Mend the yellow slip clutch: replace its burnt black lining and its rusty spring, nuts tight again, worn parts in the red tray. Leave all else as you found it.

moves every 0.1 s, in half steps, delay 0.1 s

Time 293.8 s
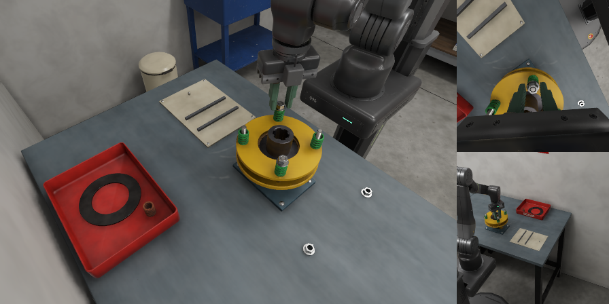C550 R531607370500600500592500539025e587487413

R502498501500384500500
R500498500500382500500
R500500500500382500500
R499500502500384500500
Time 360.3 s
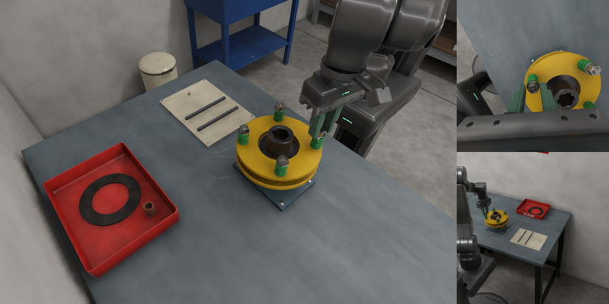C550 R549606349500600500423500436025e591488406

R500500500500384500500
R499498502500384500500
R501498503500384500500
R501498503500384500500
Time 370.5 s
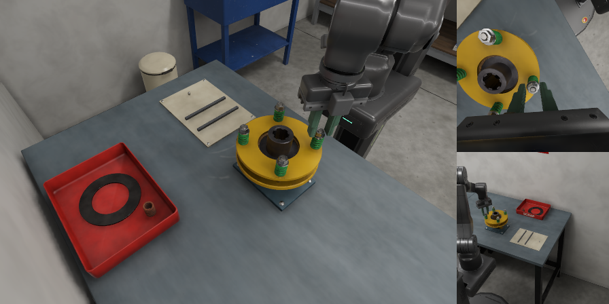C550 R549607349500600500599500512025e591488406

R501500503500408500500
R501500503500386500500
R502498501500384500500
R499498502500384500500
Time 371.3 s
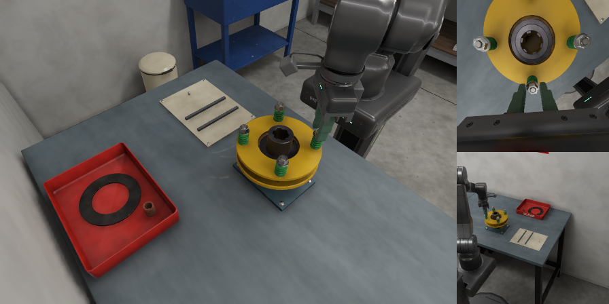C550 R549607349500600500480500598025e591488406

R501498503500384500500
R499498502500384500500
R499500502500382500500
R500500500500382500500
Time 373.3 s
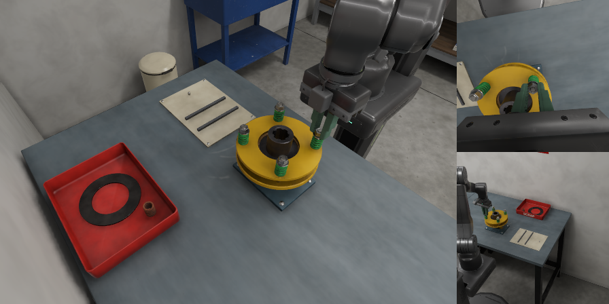C550 R549607349500600500559500420016e591488406

R500500500500508500500
R500500500500544500500
R500500500500584500500
R500500500500604500500
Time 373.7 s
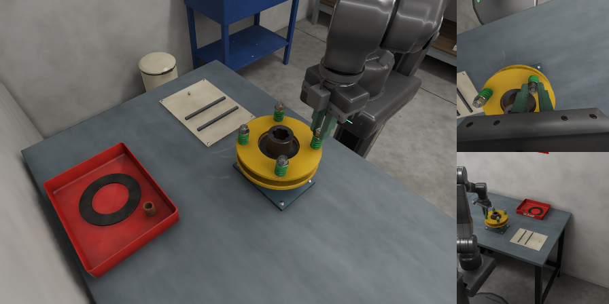C550 R549607349500600500540500408016e591488406

R500500500500608500500
R499500502500608500500
R499500502500608500500
R499500502500608500500
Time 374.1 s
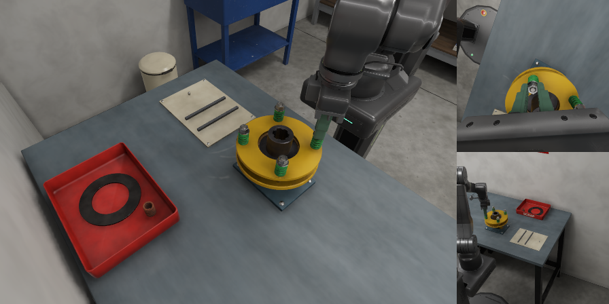C550 R549607349500600499453500412016e591488406

R500500500502608501500
R500500500502608501500
R500500500500608500500
R499500502500608500500
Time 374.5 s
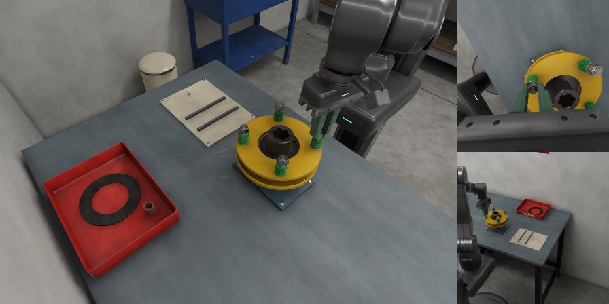C550 R549607349500600500404500473016e591488406

R499500502500608500500
R499500502500608500500
R499500502500608500500
R499500502500608500500
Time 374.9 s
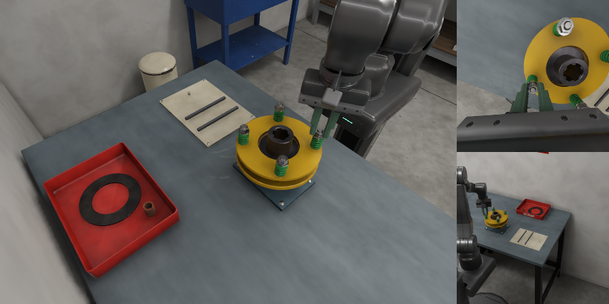C550 R549607349500600500414500551016e591488406

R499500502500608500500
R499500502500608500500
R500500500500606500500
R500500500500606500500
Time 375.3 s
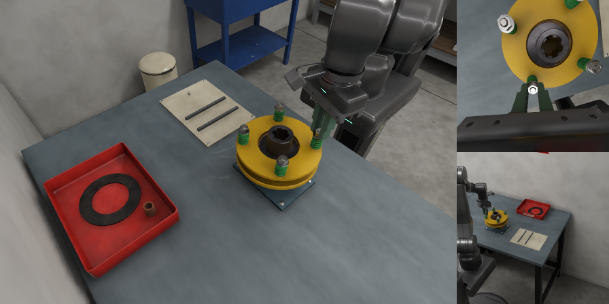C550 R549607349500600500468500595016e591488406

R499500502500608500500
R499500502500608500500
R499500502502606501500
R499500502502594501500
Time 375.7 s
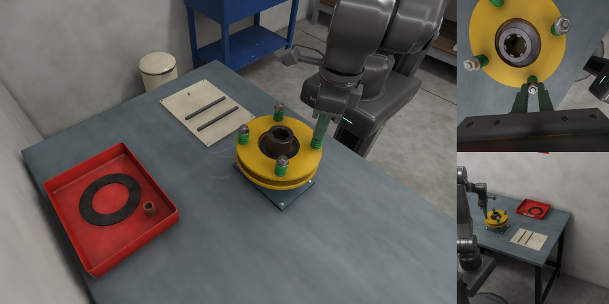C550 R549607349500600500545500589016e591488406

R500500500500580500500
R500500500500560500500
R500500500500542500500
R500500500500524500500
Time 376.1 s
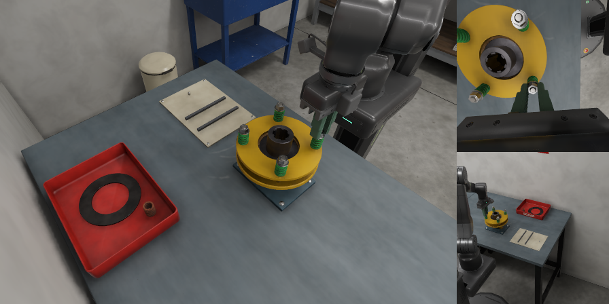C550 R549607349500600501585499553017e591488405

hold
R499500502
hold
R499500502500506500500
R499500502500526500500
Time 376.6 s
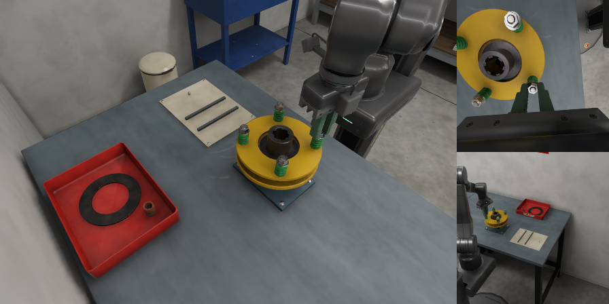C550 R549607349500600501587499550017e591488405

R499500502500544500500
R499500502499534502500
hold
R500500500500504500500
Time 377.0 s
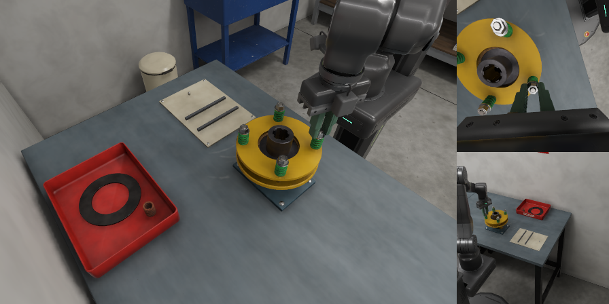C550 R549607350500600500595500532018e591488406

hold
R500500500500502500511
hold
hold
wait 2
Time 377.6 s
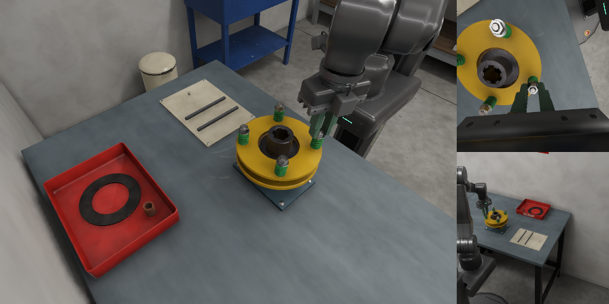C550 R549607349500600501595500530022e591488406

hold
R501496503
R501478503
R501460503498496499500
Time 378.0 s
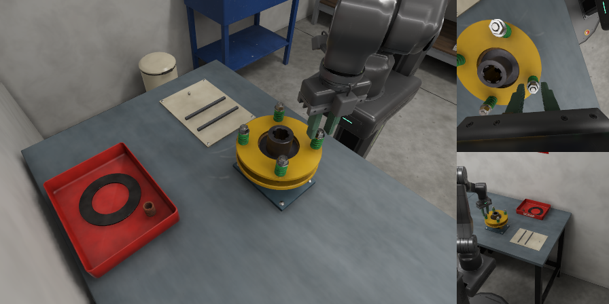C550 R549605349500600501595500530029e591488407

R499454506498472499500
R496456509500444500540
R494460513500424500540
R492464516500412500540
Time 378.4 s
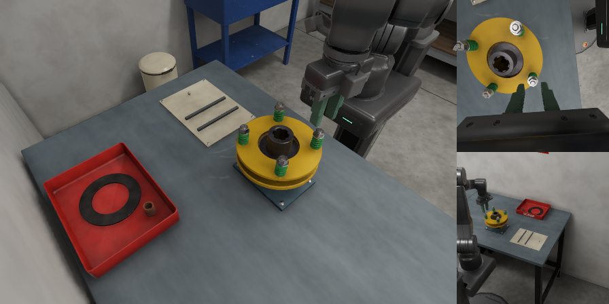C550 R548597351500600500583500555029e593487412

R491466520500406500540
R492466523500406500540
R491468524500406500540
R488468525500404500525
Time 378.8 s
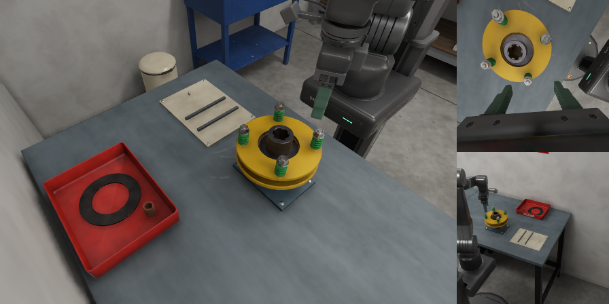C550 R546590355500600500529500596085e596486418

R488470525502404501500
R488470525500406500500
R489472524500412500500
R490476522500424500500
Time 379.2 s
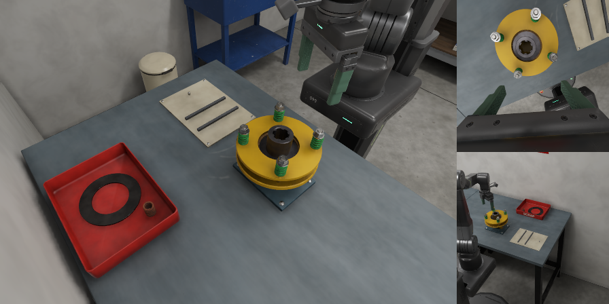C550 R544583360500600500460500591100e598485423

R496486514500452500500
R499496506
hold
hold
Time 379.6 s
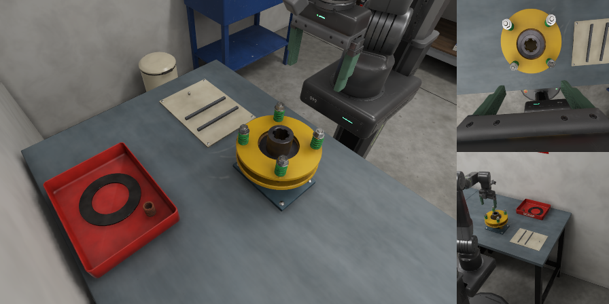C550 R543581362500600500435500576100e599485426

hold
hold
hold
R503500499
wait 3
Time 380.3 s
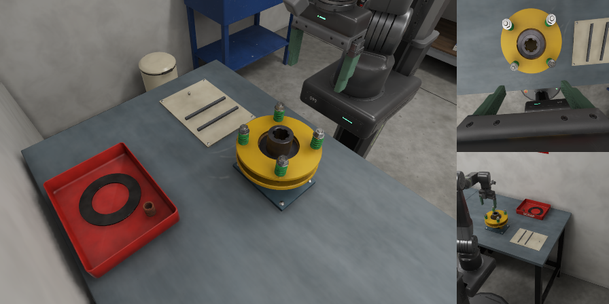C550 R543581362500600500435500576100e599485426

hold
hold
hold
hold
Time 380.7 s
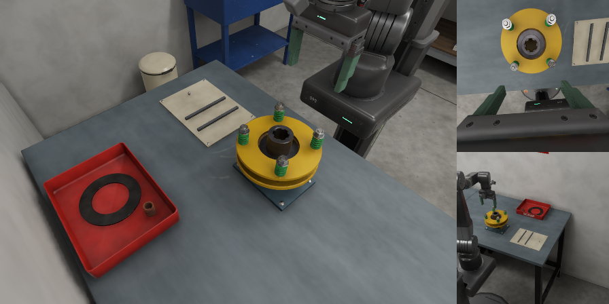C550 R543581362500600500435500576100e599485426

hold
hold
hold
hold
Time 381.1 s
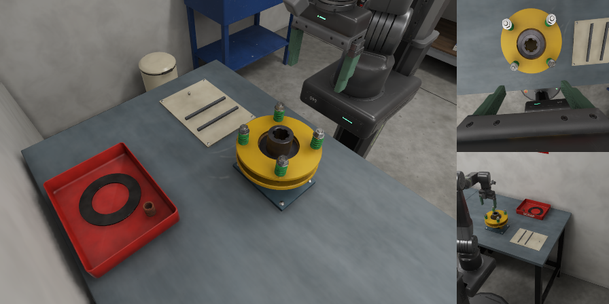C550 R543581362500600500435500576100e599485426

done
